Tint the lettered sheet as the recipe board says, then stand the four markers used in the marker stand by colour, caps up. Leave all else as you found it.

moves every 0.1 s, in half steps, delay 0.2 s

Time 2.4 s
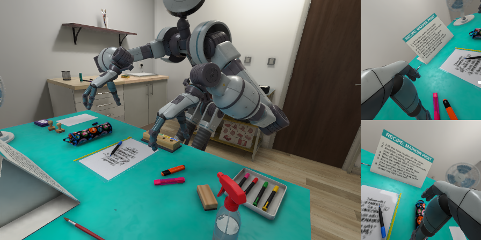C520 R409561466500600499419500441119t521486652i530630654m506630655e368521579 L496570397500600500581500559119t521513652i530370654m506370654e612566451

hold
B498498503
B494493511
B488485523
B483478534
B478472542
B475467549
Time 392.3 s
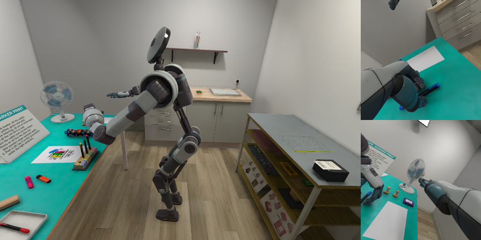C525 R343656683454589500412454509036t573628592i538678619m506689626e493597729 L314696626500600500522500402021t521463654i534422654m509422655e378652506

Lt500498499
L500512500t500495500i500503500m500504500
L499510498t500496500m500505500
L499508498t500496500i500504500m500505500
L500506500t500495500i500504500m500505500
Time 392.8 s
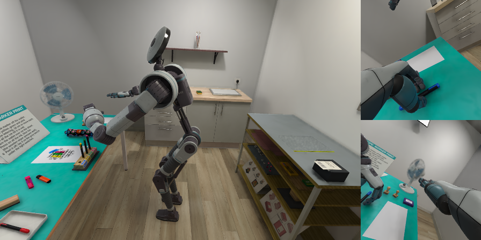C525 R343656683454589500412454509036t573628592i538678619m506689626e493597729 L314696626500600500521500402018t521462653i533423654m509424654e378652506

Li500504500m500505500
Lt500495500i500504500m500505500
L500504500t500498500i500504500m500501500
Li500505500
L500500500t500495499i500500499m500502499
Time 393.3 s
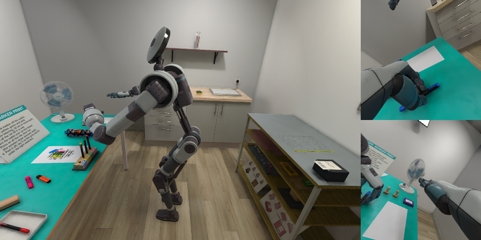C525 R343656683454589500412454509036t573628592i538678619m506689626e493597729 L314696626500600500522500402010t521460654i533429655m509431655e378652506

L500494500t501491498i500501499m499505498
L499482498t501488497i499502499m499506498
L500466494502498499500t501488497i499504499
L502450487506496498500i499506499m500506498
L505432477507494496500i499506498
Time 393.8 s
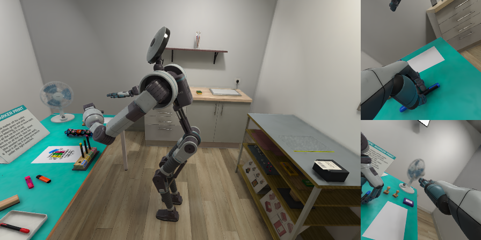C525 R342656683454589499412454509036t573628592i538678619m506689626e493597729 L314693625500600500522500402007t522458654i533429655m509431655e377651505

L505418465511492494500
L508412453512488492500i499505498
L510420440516486491500
L512432429522484489500
L515448417525480486500
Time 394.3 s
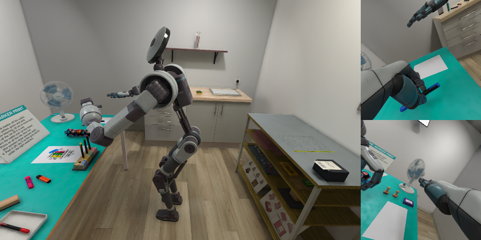C525 R342656683454589499412454509036t573628592i538678619m506689626e493597729 L315674617504600509530507405007t522458654i533430655m510431655e378651493

L517458410526478483500e547520407
L517462406527478485500e555520406
L517464404527476485500
L517464406528476484500
L517464406528478484500
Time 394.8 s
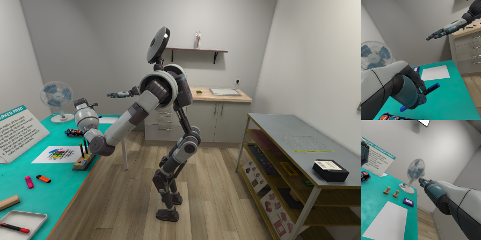C525 R342656683454589499412454509036t573628592i538678619m506689626e493597729 L319661596512594532548523415007t522458654i533430655m510431655e391656470

L519466405527478485500
L519466405526476483500
L519466405528476482500
L517466406528478484500
L520466407528478484500
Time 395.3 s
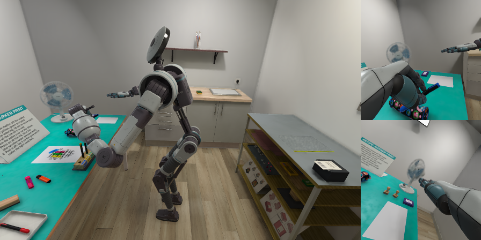C525 R342656683454589499412454509036t573628592i538678619m506689626e493597729 L324650572514581557569533435007t522458654i533430655m510431655e411660449

L520466407528476484500e589508450
R499502498 L520468407528476484500e591508455
R499502492 L520470407528478484500e591508462
R498504475502498499500e489506499 L519474405527478485500e593508469
R498506454502494499500 L519484405527476485500e598510478
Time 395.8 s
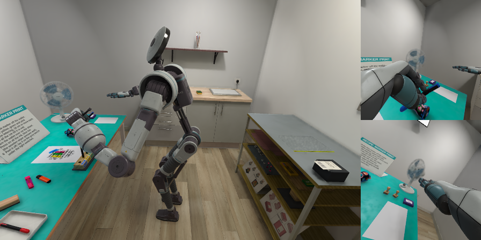C525 R342657683454589499412454509036t573628592i538678619m506689626e493597729 L329640548510562578584536460007t522458654i533430655m510431655e434661436

R496508430500492500500 L521492405528476484500
R496512406500490500500 L523502404528478484500
R496514394500490500500 L522504402528478484500
R495514390500490500500 L522508402528476484500m499507497
R496514387500488500500 L522508402528476484500
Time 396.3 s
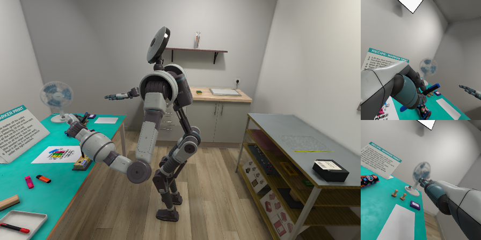C525 R342659666454589497411454503036t573628592i538678619m506689626e486607727 L334636524499540591594530487007t522458654i533430655m510431655e460664432

R496514387500488500500e451564472 L523508404528476484500
R495514388500488500500e445562468 L523508404527476485500
R495514388500490500500e444564464 L523510404527476485500
R496516387500488500500 L524510406529476486500
R495514388500488500500 L522514408527478487500
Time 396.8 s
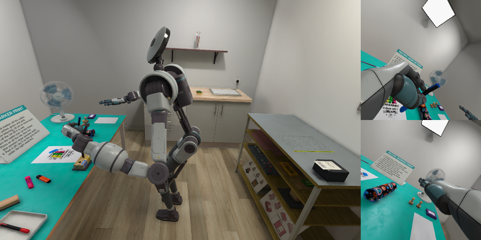C525 R340662636455589492411454495036t573628592i538678619m506689626e473625719 L339636499483518597598517514007t522458654i533430655m509431655e483667437

R495514388500488500500 L519526422523480488500
R495514388500488500500e443558447 L513544443518484490500
R495516388500490500500e442554445 L506568468513490494500
R495514390498490501500e443552441 L501590491507496496500
R496514387498488501500e445552436 L497600505
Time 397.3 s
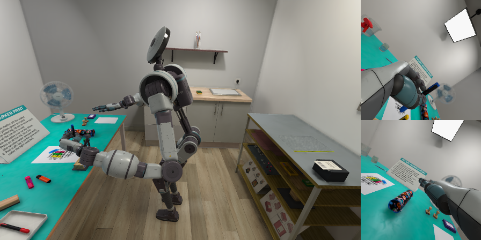C525 R339666606456589488412454485036t573628592i538678619m506689626e458641705 L343642479467502595595502533007t522458654i533430655m509431655e496671447

R495512388500488500500e444550434 L497592509
R495512388500488500500e445546430 L496570508
R495514390500488500500e447542429 L497548505
R496514387498488501500e450538426 L499526503
R496516387500488500500e451534423
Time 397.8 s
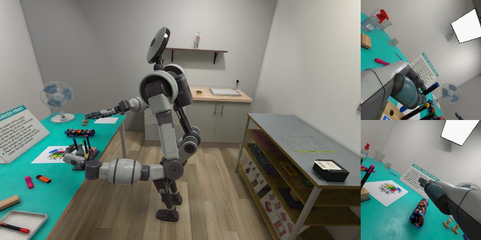C525 R337670576458589483414455476036t573628592i538678619m506689626e443654687 L342664480467500594594500533007t522458654i533430655m509431655e496677459

R496514387500488500500e453530423 L500502500
R495512390498488501500e453528423
R495512396498490501500e458524425
R496512406500492500500e465518432
R497508427501492502500e474512447
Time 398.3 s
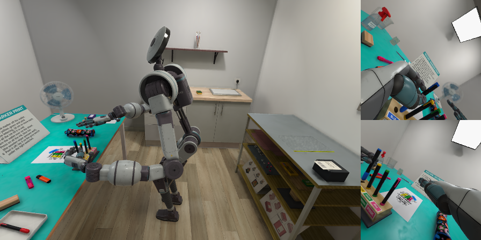C525 R336674547460589479417455468036t573628592i538678619m506689626e430662667 L342666480467500594594500533007t522458654i533430655m509431655e496678459

R499508452498494501500e485508467
R500502475
hold
hold
hold
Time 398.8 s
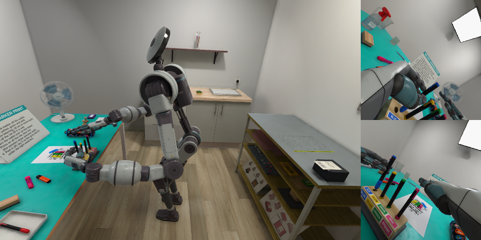C525 R336675532461589477419454464036t573628592i538678619m506689626e426664658 L342666480466500594594500534007t522458654i533430655m509431655e496677459

hold
L501502497499500504500
L500506494500500506500
L500508494500500506500
L500508494500500506500
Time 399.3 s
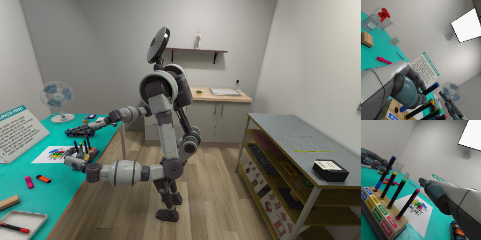C525 R336675532460589477419454464036t573628592i538678619m506689626e426664658 L343667480466500594594502534007t522458654i533430655m509431655e495678461

L501512496
L499514498
L500516500
L500518500
L500514500
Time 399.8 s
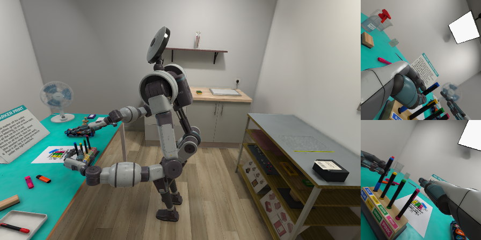C525 R336675532460589477419454464036t573628592i538678619m506689626e426664658 L342670479466499594594505534007t522458654i533430655m509431655e494680464

L500508500
L500504500
hold
hold
hold
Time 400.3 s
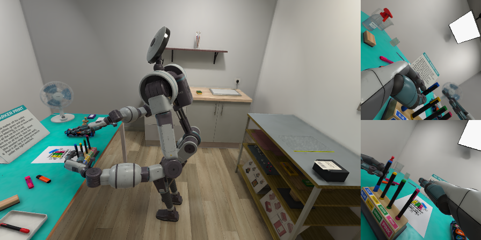C525 R336675532460589477419454464036t573628592i538678619m506689626e426664658 L342672479466499594594505534007t522458654i533430655m509431655e494681465

R498502486 L500502500
R498502467 L500506500
R496502436 L500514500
R492502412e469512420 L500518500t500490497
R493504395e467510406 L500522500
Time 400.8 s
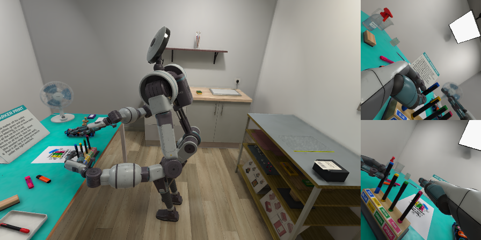C525 R335676526461589476419454464036t573628592i538678619m506689626e424665652 L343673479466499594594505534007t522458654i533430655m509431655e494681466

R491504391e471508398 L499520498
R493502389e476508394 L500516500
R493502389e478504396 L500510500
R493502389e480500395
R491502389e467482406
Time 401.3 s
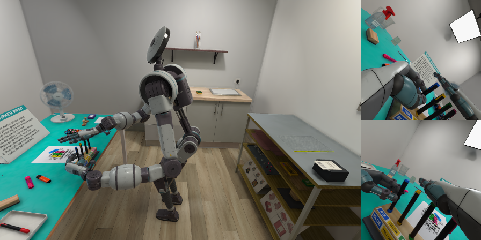C525 R332677494461589477418455464036t573628592i538678619m506689626e416667625 L342678479466499594594505534007t521458654i533430655m509432655e493682468

R492506399e448460427
R493510414e440446446
R494522443e450452470
R496530470e465466489
R499532492e478478503
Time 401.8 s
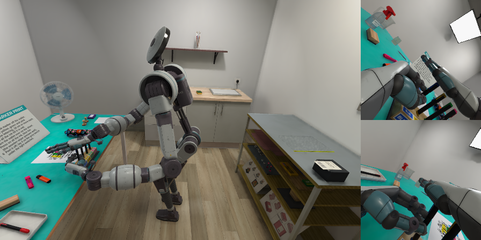C525 R331680473460589477419455464036t573628592i538678619m506689626e404658607 L342678479466499594594505534007t521458654i533430655m509432655e493682468

R500528500e485486507
R501524504e488488508
R501528502e492492507 L500500500
R499534503e500500506
R499538503
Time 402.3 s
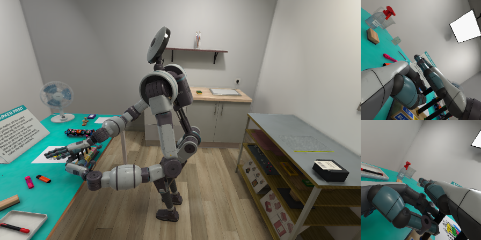C525 R331684472461589477418455464036t573628592i538678619m506689626e399652608 L343678479466499594594505534007t521458654i533430654m509432655e493682468

R495540504
R494542502
R493542504
R492542507
R489542506
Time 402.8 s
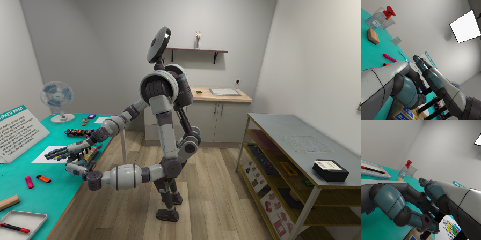C525 R332685472463591479418458462036t573628592i538678619m506689626e398651608 L343678479466499594594505534007t521458654i533430655m509431655e493682468

R489540499
R491540497 L497500499500500500500
R494540496
R498540501
R497540505
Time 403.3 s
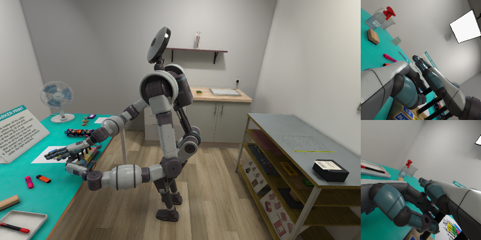C525 R331685472463591479418458462036t573628592i538678619m506689626e398651607 L343678479466499594594505534007t521458654i533430655m509431655e493682468

R494542506
R491540503
R491540503
hold
hold
R492536503 Lt501495499i500502499m500504498
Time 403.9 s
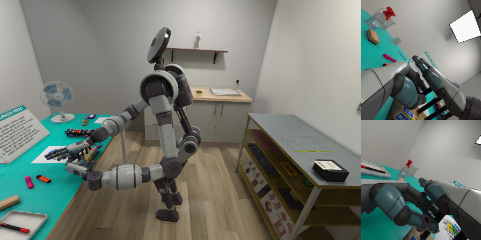C525 R332685472463591479418458462036t573628592i538678619m506689626e398651607 L343678479466499594594505534007t521458654i533430655m509431655e493682468

R492528501 Lt501500500i500500501m500501500
R492512501 Lt500501500i500499500m500499500
R494494502e505506509
R494474508 Lt500501500i500499500m500499500
R497456518496500506500 L501500497i500498500m500499500
R501450540 L505500490t500505500i500495500m500495500
R503456560e491488562 L510498478t500507499i500492499m500490499
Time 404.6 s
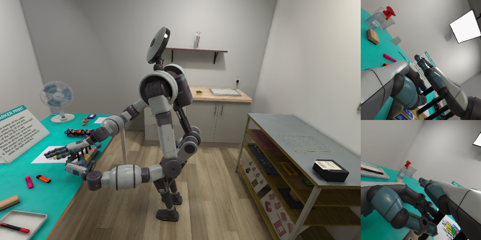C525 R330681473461589478418456464036t573628592i538678619m506689626e397651610 L342678479466499594594505534011t521460654i534428655m510430656e493682468

R502466583e494488584 L513494462t500509499i500490500m500488499
R502470596e500488595 L517488450t500509499i500489500m500488499
R503474604e506488601 L522476444i500491500m500491500
R503474604e510484600 L526460439
R503472604e512480599 L528440438
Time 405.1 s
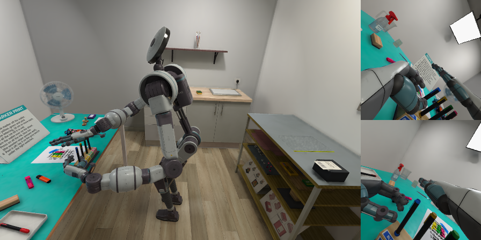C525 R331670493460589476419454464036t573628592i538678619m506689626e397648632 L346676470466499594594505534035t521471653i533415655m510415654e495679463

R501472605e516476600 L526428439
R501474605e518474599 L524430446
R503474604e522472598 L519438456
R503474604e526468599 L515458468
R501472605e530464597 L508472480
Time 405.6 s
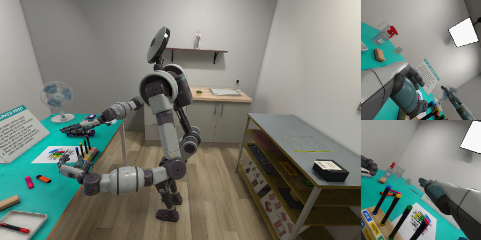C525 R332663520460588476419454464036t573628592i538678619m506689626e402642658 L352659454466500594594505534041t521473653i534412654m510412655e500673452

R501474605e536462596 L503488491
R502476602e539460592
R501474592e537460580
R502480575e532466565
R501486552
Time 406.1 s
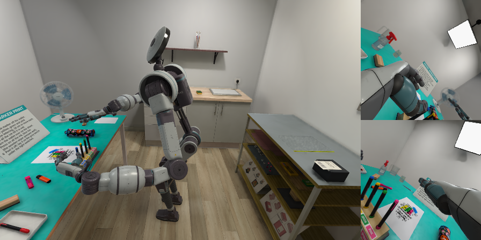C525 R333656547460588477419454464036t573628592i538678619m506689626e412632682 L354654451466499594594505534041t521473653i534412654m510412655e500671450

R500494532 L500502500
R501498515
hold
hold
hold
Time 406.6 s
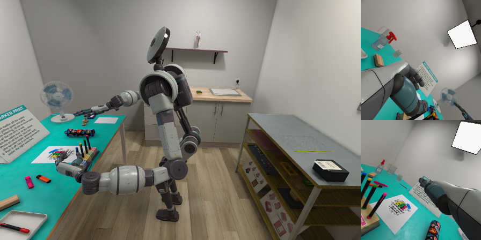C525 R333653557460589477419454464036t573628592i538678619m506689626e416629689 L354654451466499594594505534041t521473653i534412654m510412655e500671450

hold
hold
hold
hold
hold
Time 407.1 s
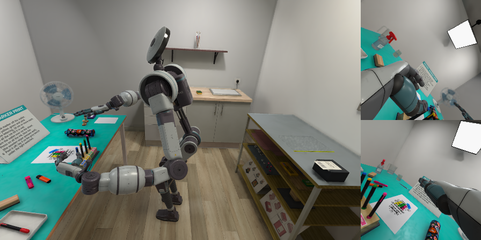C525 R333653557460589477419454464036t573628592i538678619m506689626e415629689 L354654451466499594594505534041t521473653i534412654m510412655e500671450

hold
hold
hold
hold
hold
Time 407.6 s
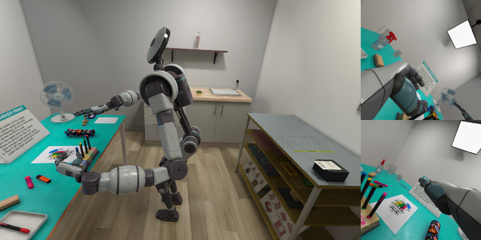C525 R333653557460589477419454464036t573628592i538678619m506689626e415629689 L354654451466499594594505534041t521473653i534412654m510412655e500671450

done
